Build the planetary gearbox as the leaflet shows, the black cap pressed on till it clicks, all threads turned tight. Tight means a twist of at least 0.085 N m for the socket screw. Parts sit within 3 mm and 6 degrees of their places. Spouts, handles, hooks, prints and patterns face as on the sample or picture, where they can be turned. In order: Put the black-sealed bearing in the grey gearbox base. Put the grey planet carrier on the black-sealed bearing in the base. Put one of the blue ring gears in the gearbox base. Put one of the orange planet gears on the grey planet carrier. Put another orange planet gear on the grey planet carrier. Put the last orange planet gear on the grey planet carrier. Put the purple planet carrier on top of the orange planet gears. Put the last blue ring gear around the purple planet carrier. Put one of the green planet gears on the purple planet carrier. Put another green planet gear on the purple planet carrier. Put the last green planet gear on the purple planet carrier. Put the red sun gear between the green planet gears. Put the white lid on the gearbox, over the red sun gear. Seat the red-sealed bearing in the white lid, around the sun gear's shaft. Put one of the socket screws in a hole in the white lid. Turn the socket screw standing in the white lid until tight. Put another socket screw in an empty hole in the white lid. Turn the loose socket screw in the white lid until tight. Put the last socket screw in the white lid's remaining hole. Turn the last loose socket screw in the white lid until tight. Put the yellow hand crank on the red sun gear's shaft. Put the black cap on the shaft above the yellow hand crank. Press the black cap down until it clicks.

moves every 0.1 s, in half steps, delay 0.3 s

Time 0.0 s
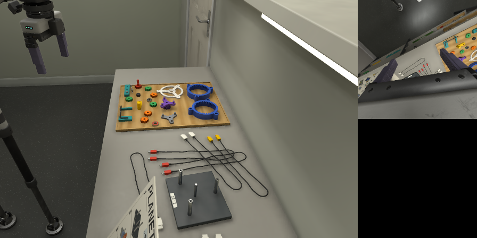C536 R412581420500600499514501599110e379550341

hold
B504501503
B515502512
B530505525
B545507537
B555510545
B561511549
B561511550
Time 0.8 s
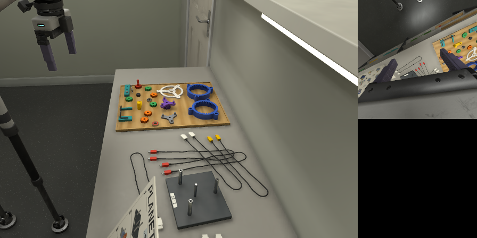C536 R420580426500600499510500600110e388550344

B558510548
B550509542
B538507532
B523504519
hold
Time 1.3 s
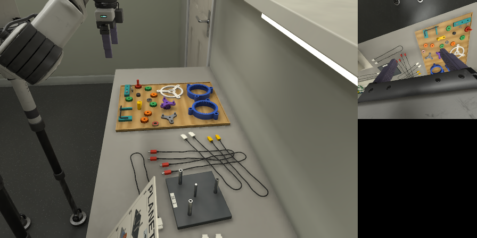C536 R449581451500600499492501600110e430550365

hold
hold
hold
hold
hold
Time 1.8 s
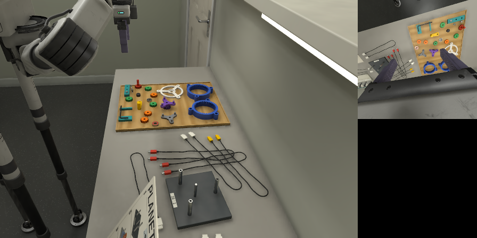C536 R456580459500600499488501599110e445550374

hold
R503512508500504500460
R506528519500512500460
R510548530500524500460
R511562539500532500500
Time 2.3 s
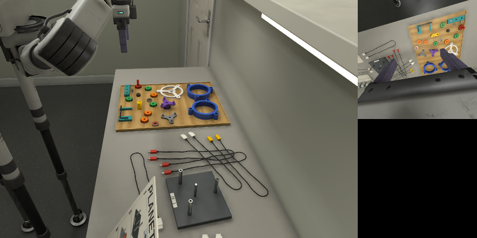C536 R456581459500600499488501599110e445550374

R515568546500538500460
R515570546500540500460
R515570546501540498460e538514531
R515570546501538498473e545526534
R515572546501538498500
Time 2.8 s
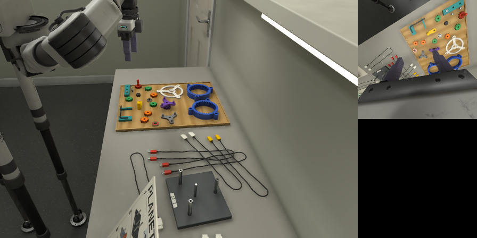C536 R459595468500600499514501599067e449548379

R515570546500540500500
R515570546500540500500
R515570546501538498500
R515570546501538498500
R515570546503540499500
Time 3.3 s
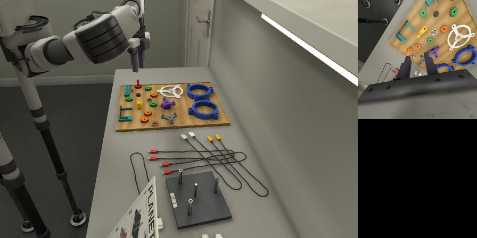C536 R462613480500600499547501588033e458551389

R515570546502540501500
R513570545500538500500
R514570543501538498500
R513568540501538498500
R510556530501528498500
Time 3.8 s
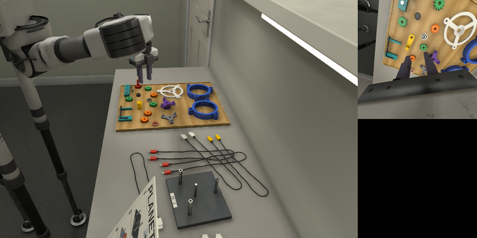C536 R466631492499600499574501567033e467554402

R508540520500516500500
R503520508500508500500
R501506503
R500500500
R500500500
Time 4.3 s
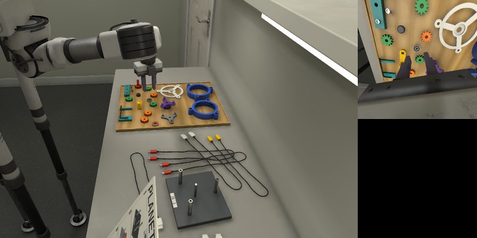C536 R469646500500600499588501547033e474560413

R500502500
R498514499
R498530499
R496550500
R496562500502500501500
R497552501
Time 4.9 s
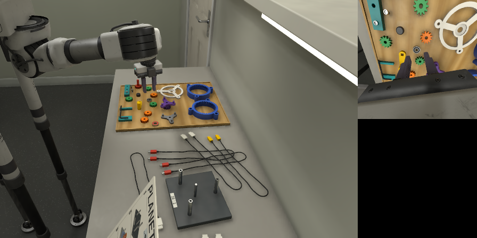C536 R469648500500600499589500546033e474561414

R500532500
hold
R500504500
hold
R500500500500500500467
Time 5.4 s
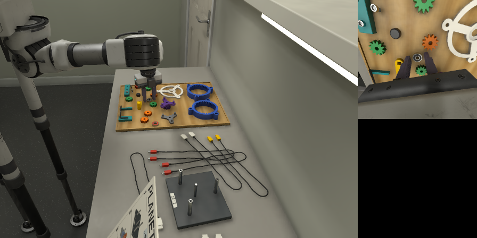C536 R468659500499600500589500546033e476568415

hold
hold
hold
hold
hold
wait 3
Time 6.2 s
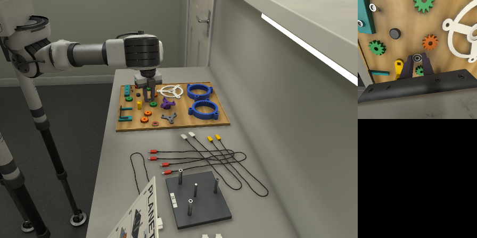C536 R468659500500600500589500546022e476568415

hold
R500492500
R500480500
R500460500
R503444495
R511434470500496500500
R522434439500490500500
R529452412500486500500
R534472398500486500500
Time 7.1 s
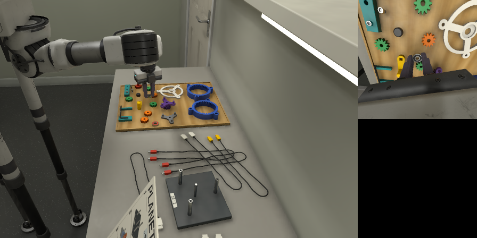C536 R468652499500600500589500546022e475564414

R536488393500486500500
R539492392500486500500
R539494392498484499500
R537494391497484501500
R537494391497486501500
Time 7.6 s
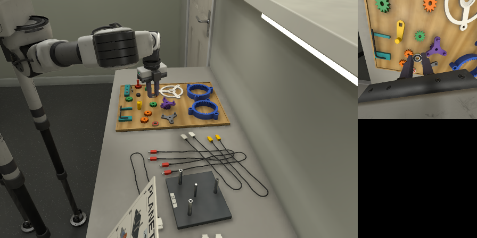C536 R476641478500600501583500555022e463558391

R537494391500486500500
R537494391500486500500
R537492391500484500500
R537492391500484500500
R537494391498484499500
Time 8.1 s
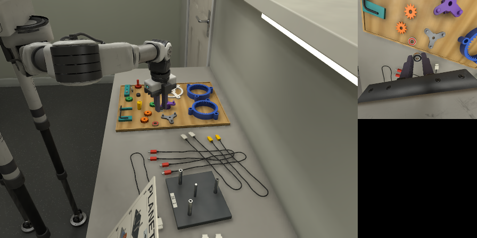C536 R485640450500600500575500566022e446558372

R537494391498486499500
R537494391500486500500
R537492391500486500500
R537492391498484499500
R536494393498484499500
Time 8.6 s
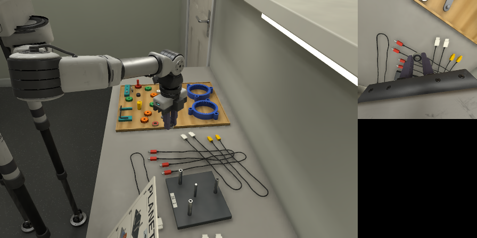C536 R495638422500600500565500576022e431560361

R536494393499486502500
R537494391499486502500
R536496393498484499500
R534504398498486499500
R531512408498488499500
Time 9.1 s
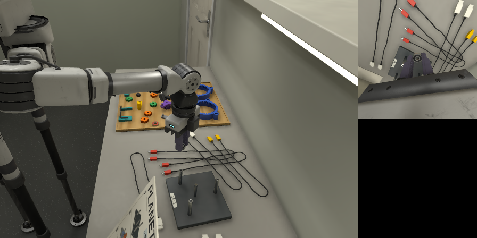C536 R505636394499600501555500584022e424563357

R524520436498490499500
R513524466
R504518488
R502506496500500500500
R500500500
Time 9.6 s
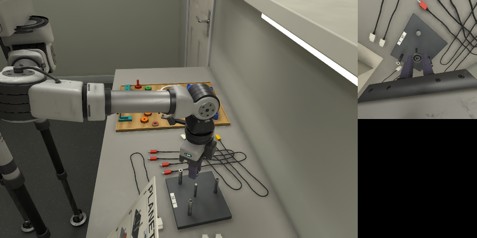C536 R513638370499600500545500589022e425568356

hold
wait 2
R500502500
R502506501
R502510501
R502512501
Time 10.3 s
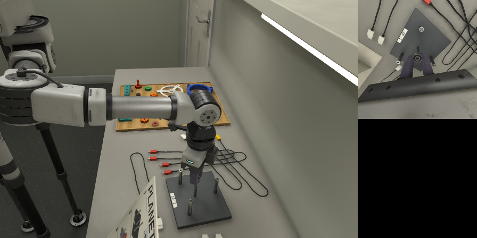C536 R514640369499600500544500590022e425570356

R500510500
R500510500
R502510501
R502510501
R502510501
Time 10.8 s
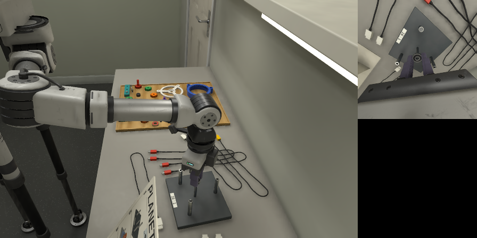C536 R514642369499600500544500590022e426571356

R500508500
R500508500
R500508500
R500506500
R500504500
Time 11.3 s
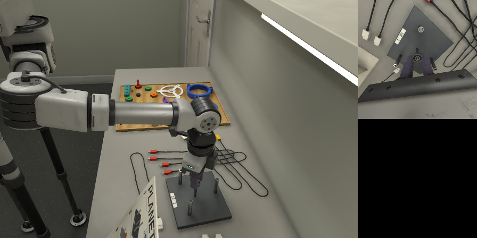C536 R514645369499600500544500590022e426572356

hold
hold
hold
R499512502
R499522502
R500534500
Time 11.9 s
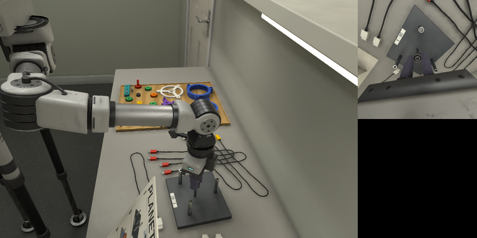C536 R514646369499600500544500590022e426573356

R500538500
R500538500
R500532500
R500526500
R500520500
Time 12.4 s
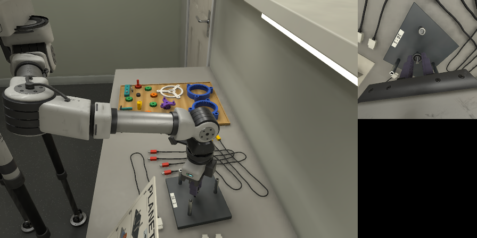C536 R514652369499600500544500590022e427576356

R500520500
R500526500
R500530500
R499530502
hold
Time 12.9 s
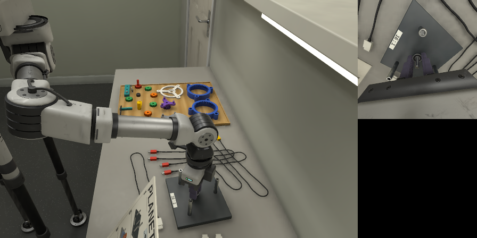C536 R514656369500600500544500590022e427578356

hold
hold
R500508500
R500502500502500501510
R500500500500500500509
R499500502500500500500
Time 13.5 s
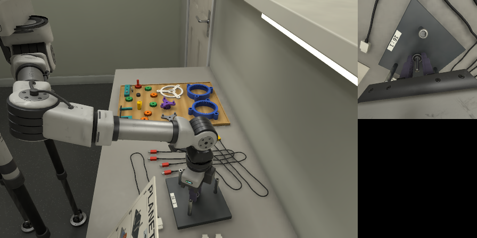C536 R514658369500600500544500590022e428579356

hold
hold
hold
hold
hold
R501484498
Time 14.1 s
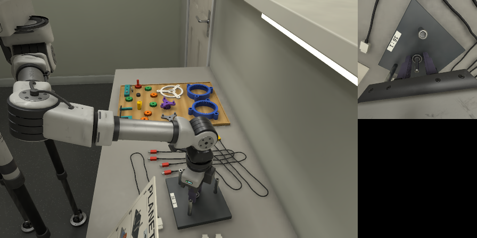C536 R514658369499600500544500590031e427579356

R501464498
R500432500
R496412507500502500500
R492422538500510500500
R484450575500520500500
R480480602500526500500
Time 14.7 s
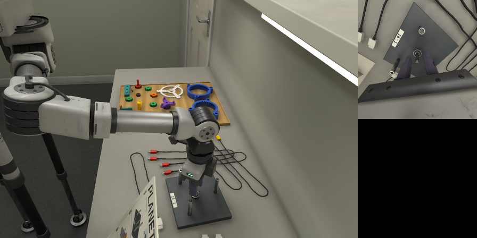C536 R514649369499600500544500590031e427575356

R476496609500528500496
R477506612502528501500
R477508612502528501500
R477508612500530500500
R477508612500530500500
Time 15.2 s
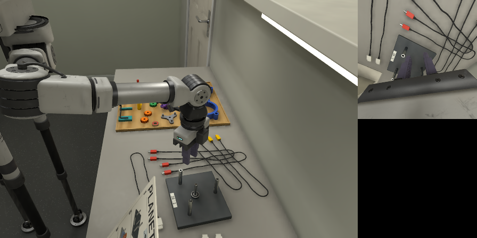C536 R509640391500600500561500579031e426566357

R477508612500530500500
R475508611502528501500
R475506611502528501500
R477506612500530500500
R477508612500530500500
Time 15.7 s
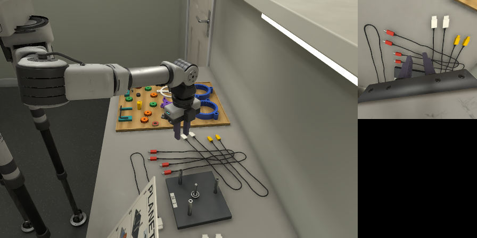C536 R503642419500600499579501561027e435564362

R477510612500528500500
R477510607501528498500
R480512597501526498500
R485516569502518501500
R491518540502510501500
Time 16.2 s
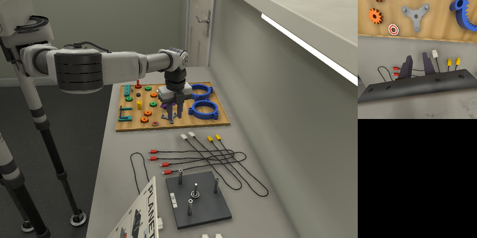C536 R497644448500600499592501539027e449562373

R496512516
hold
hold
hold
R500526500
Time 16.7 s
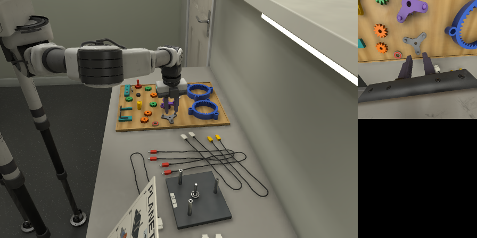C536 R494647461500600500596500528027e458563382

R499552502
R499558502
R500544500
R500528500
R500518500
R500510500
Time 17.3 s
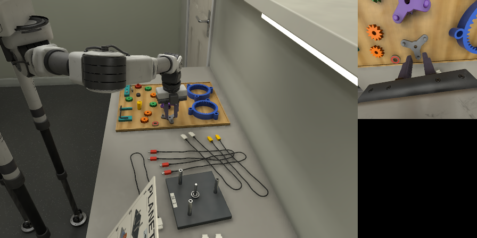C536 R494655461500600500596500528027e459567382

hold
hold
R500500500500500500492
hold
hold
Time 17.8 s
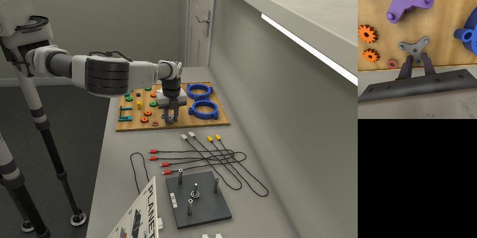C536 R494660461500600500596500528027e460570383

hold
R500498500500500500492
hold
hold
hold
R500490500500500500493
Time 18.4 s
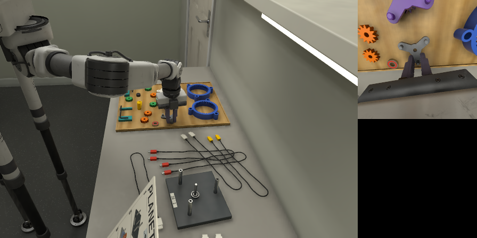C536 R494660461500600500596500528016e460570383

R500478500
R500454500
R501436494
R508432466500494500500
R516440432500488500500
R524458404500486500500
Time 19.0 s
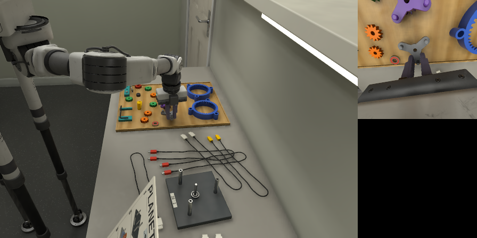C536 R494653461500600500596500528016e459567382

R527476393500486500500
R527490388499484502500
R528494387499484502500
R528494387500484500500
R528492387500484500500
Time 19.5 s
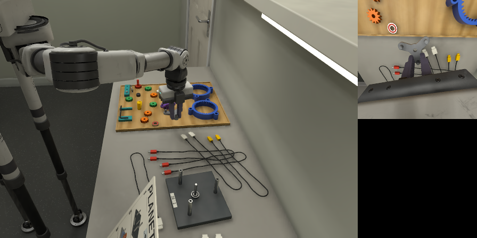C536 R499642440500600501592500538016e447561372

R527492388498484499500
R527494388498484499500
R526494387498484499500
R526492386500484500500
R527492388500484500500
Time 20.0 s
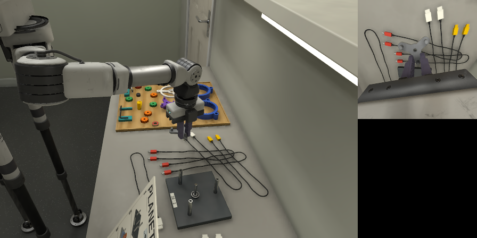C536 R507640412500600500586500551016e434562362

R527494388500484500500
R527498388498484499500
R526502390498484499500
R521516410498488499500
R516530434500490500500
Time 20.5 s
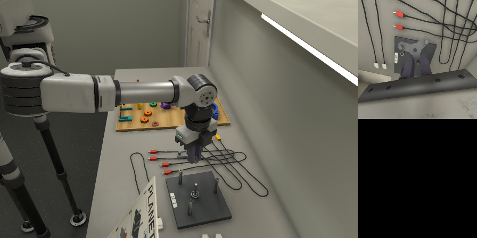C536 R514638383499600501578500563016e428566358

R509530464
R504518488
R502506501
hold
hold
